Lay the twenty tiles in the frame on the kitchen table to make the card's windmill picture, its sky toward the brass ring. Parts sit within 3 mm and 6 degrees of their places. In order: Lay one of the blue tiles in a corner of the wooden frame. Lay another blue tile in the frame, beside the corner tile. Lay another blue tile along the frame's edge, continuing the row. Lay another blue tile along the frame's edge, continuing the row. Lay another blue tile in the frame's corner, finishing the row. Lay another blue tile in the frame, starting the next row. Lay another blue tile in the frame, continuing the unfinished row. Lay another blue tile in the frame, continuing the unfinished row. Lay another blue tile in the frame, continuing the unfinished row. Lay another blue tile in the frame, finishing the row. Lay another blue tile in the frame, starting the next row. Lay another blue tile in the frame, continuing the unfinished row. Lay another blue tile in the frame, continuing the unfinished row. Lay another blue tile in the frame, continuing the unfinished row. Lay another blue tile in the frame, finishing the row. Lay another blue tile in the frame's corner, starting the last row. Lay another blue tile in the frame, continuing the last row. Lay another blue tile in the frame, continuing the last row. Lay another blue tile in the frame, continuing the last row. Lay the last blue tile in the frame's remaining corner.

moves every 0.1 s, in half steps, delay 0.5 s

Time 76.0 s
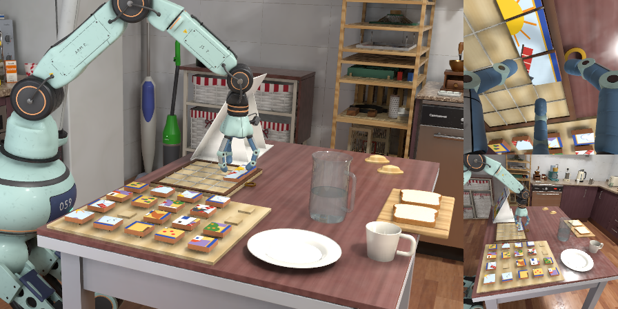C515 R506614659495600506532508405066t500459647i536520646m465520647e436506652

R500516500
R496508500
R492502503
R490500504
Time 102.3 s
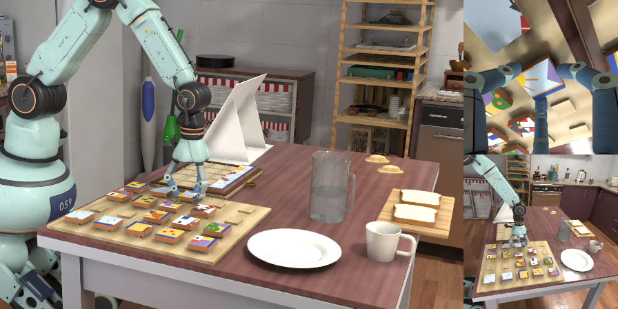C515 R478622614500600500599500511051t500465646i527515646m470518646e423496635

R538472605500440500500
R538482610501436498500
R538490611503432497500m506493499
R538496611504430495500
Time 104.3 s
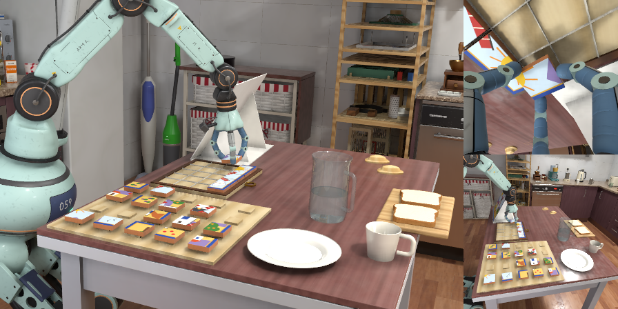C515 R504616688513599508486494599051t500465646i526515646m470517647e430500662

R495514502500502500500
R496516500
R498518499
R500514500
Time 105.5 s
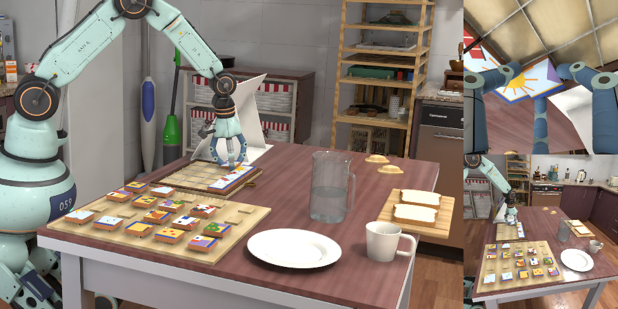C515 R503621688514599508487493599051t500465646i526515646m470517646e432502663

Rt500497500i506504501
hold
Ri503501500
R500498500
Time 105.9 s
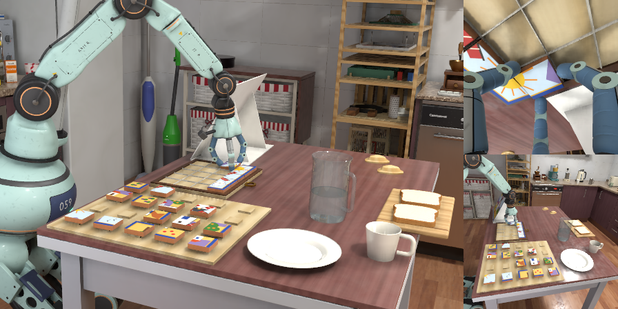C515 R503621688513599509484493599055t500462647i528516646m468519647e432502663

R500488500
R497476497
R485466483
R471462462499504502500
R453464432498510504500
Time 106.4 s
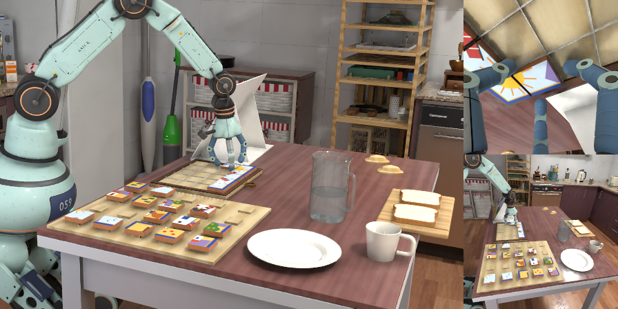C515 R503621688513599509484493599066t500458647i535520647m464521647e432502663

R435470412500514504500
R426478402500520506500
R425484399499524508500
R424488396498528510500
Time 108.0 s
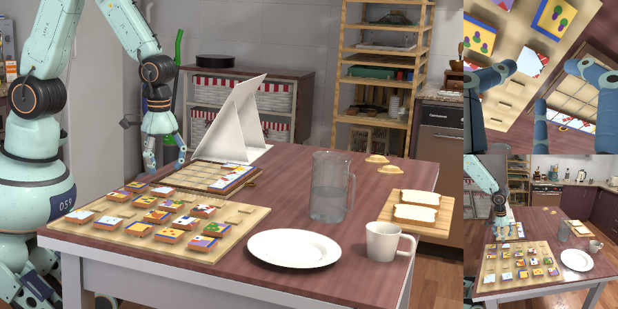C515 R455608622503600502540497592067t500458647i536520646m464521647e398482644

R428516398497528501500
R436520410499522502500
R447524425499516502500
R465524450497512501500
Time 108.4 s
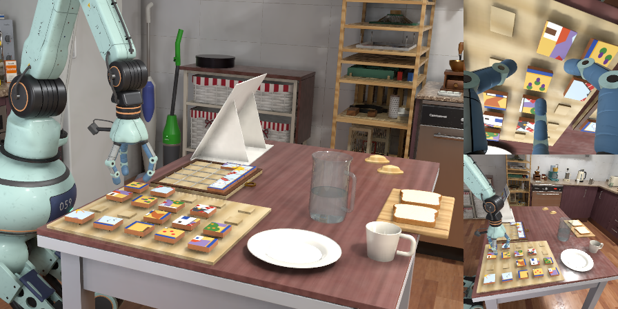C515 R439609600501600501560499580067t500458647i536520646m464521647e396482640

R481522473497508501500
R490514487
hold
hold
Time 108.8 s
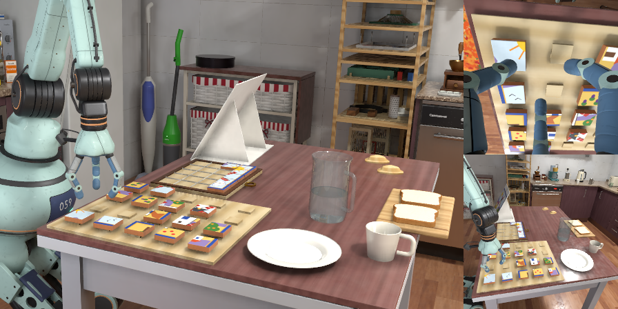C515 R423612578501600501575499566067t500458647i536520646m464521647e397484629

hold
R500510500500498500500
R498520499
R499524497500498500500
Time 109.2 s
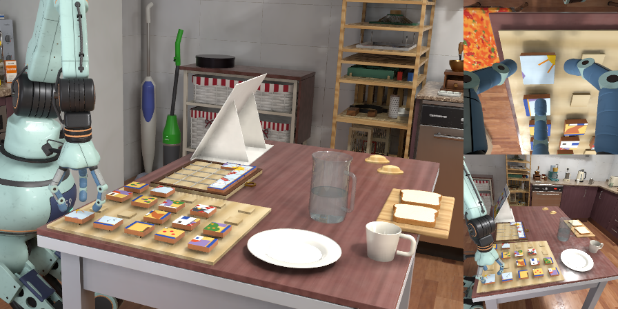C515 R418616571501600500579499561067t500458647i536520646m464521647e398487623

R498522499m501500500
R500516500t500504499i495498499m505497499
R500510500t500505500i496498500m504497500
Rt500512500i490495500m510494500
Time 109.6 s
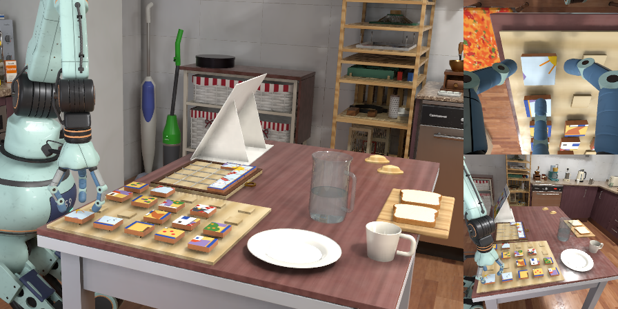C515 R418617571500600500578500562067t500458647i536520646m464521647e399487622

R500502500t500502500i497499500m503498499
Rt500504499i493496498m507496498
Ri493495498
Rt500507499i492494498m506497499
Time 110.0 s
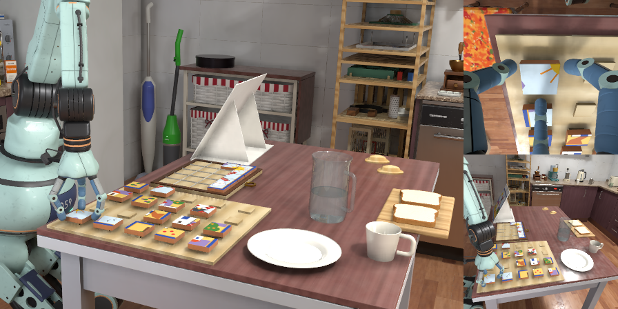C515 R417622571500600500578500563065t500459646i535520646m465520647e400489619

R500498500i493494498
R500488500
R501476503t500506498i493493498
R511466515500504500500
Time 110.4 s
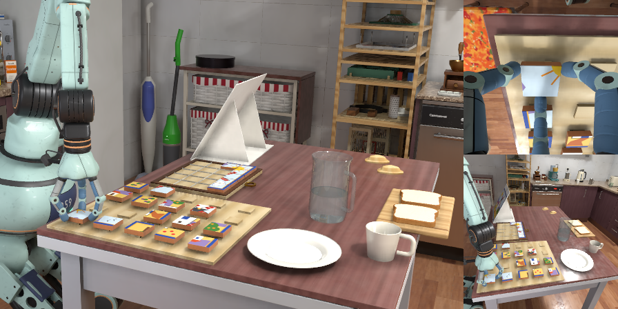C515 R417622571500600500578500563053t500464646i530518646m472516646e401489619

R525460532500508500500
R545462558499514502500
R561468578500520500500
R569476590500528500500
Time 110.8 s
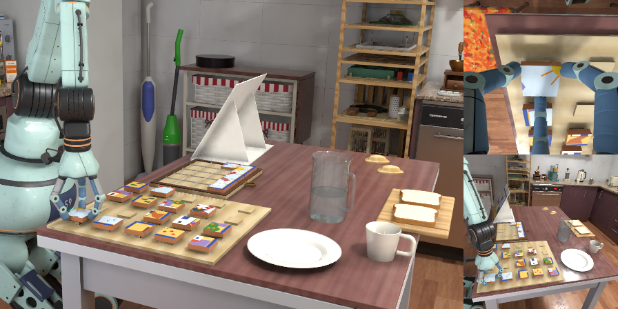C515 R417621571500600500578500563051t500465647i530518646m473515646e400489619

R573482594502536501500
R573486594503542499500
R573490594501544498500
R573494594502546496500
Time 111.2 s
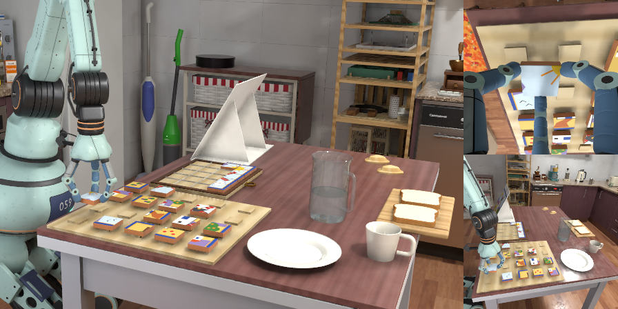C515 R425613580500600499583501556051t500465646i530518646m473515646e398485629

R573494594504546495500
R573496594504546495500i493492498m504498499
R575498595503546493500
R573500594504546491500
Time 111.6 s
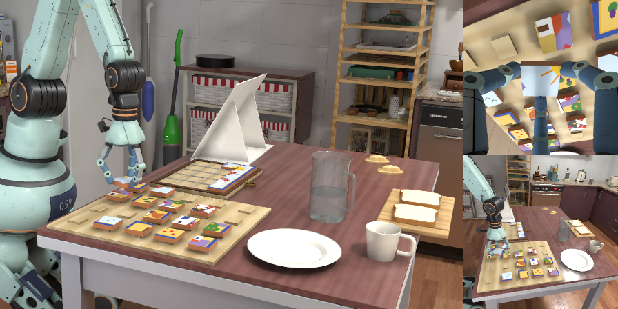C515 R441609601500600499595501530051t500465646i530517646m473515646e397482639

R573502596506546492500
R574504596506546492500
R574506596506546492500
R574508596508546490500
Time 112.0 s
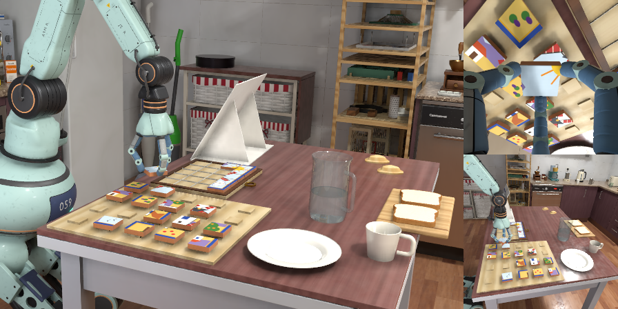C515 R457608622502600499600498496052t500465646i530517646m473516646e399482644

R575512595508546490500
R573514594508542490500
R570518590508538492500
R561522578507532494500
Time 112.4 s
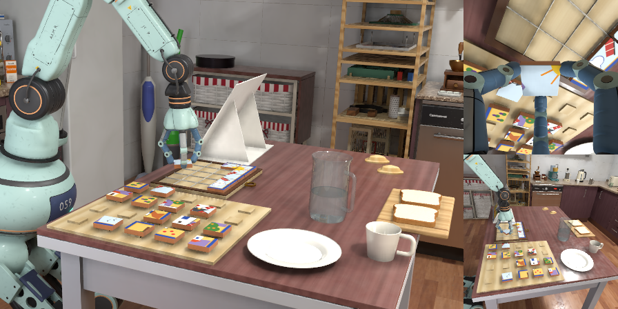C515 R473608643508600500592493462052t500465646i531517647m473515646e405484647

R550524562507526494500
R530522541507516494500
R517520522503510497500m502498499
R508512508
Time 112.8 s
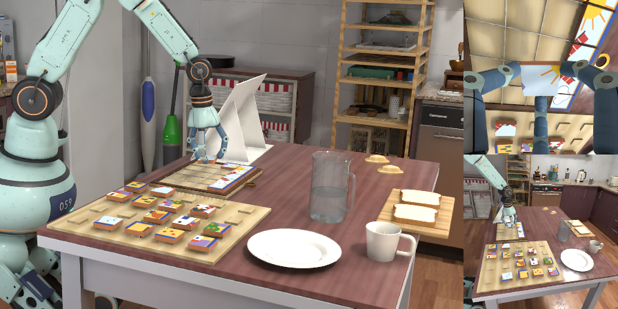C515 R488610664514599501574491434052t500465646i531517647m473515646e415489652

R503504503
R500502500501500498500
hold
hold
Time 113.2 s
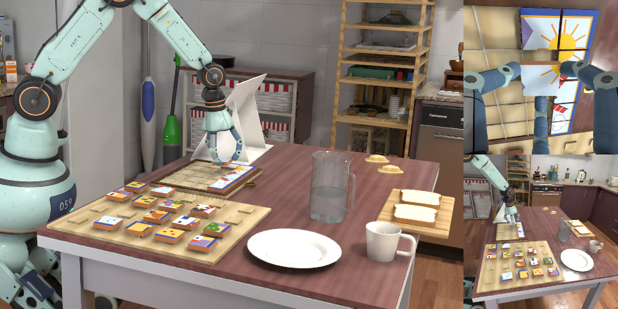C515 R498615675517599503562491422052t500465646i531517647m473515646e424495658

R503506499501500498500
R504512500502500496500
R503516499
R500516500
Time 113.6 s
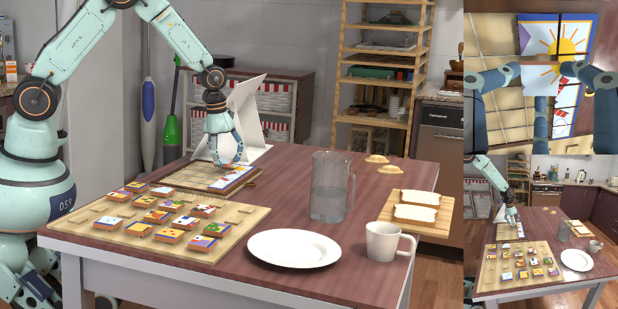C515 R498616676517598503561491421052t500465646i530517647m473515646e425496658

R500514500
R500508500
R500506500
R498504499t500505499i494495498m502499500
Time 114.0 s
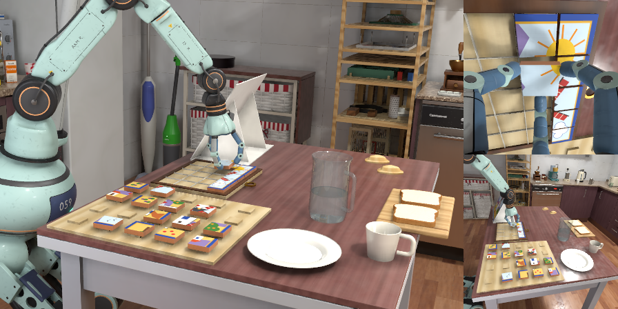C515 R499618676519598503560491421052t500465646i530517647m473515646e426496658

Rt500502500i498498500m501500500
R499500497500502500500t500499500i501500500m499501500
R502500496500504500500t500497500i503501500m497502500
R501500498500504500500t500495500i504502500m495502500
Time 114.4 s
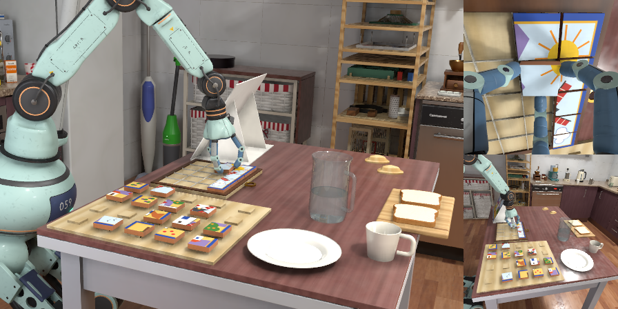C515 R499621676519598503560491421052t500465646i530517647m473515646e427498659

Rt500495500i505503500m493504500
R500500500t500498500i503502500
hold
hold
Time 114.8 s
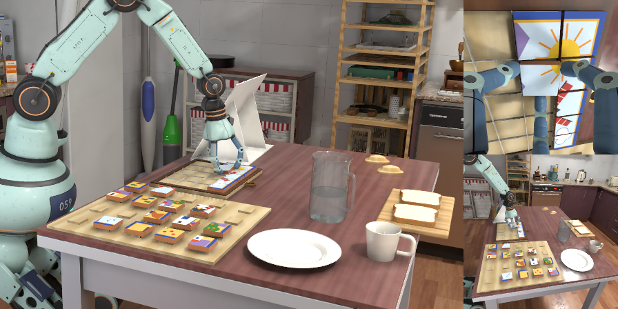C515 R499621676519598503560491420054t500463647i531518647m472516646e428498658

R500488500
R500478500502502501500
R502476501503510508500
R503478503504518517500
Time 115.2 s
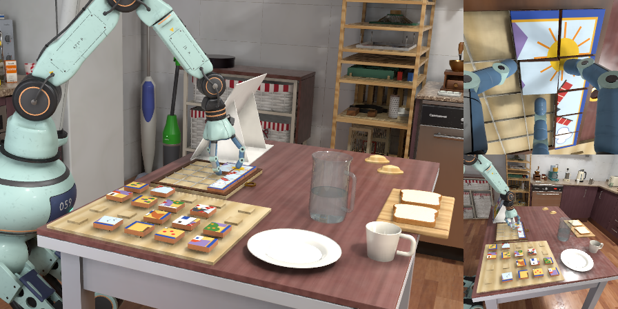C515 R499621675519598503559491419066t500459647i536520647m465520646e428498658

R506482507506528526500
R505484509506538533500
R507488509504542536500
R508492508502540536500
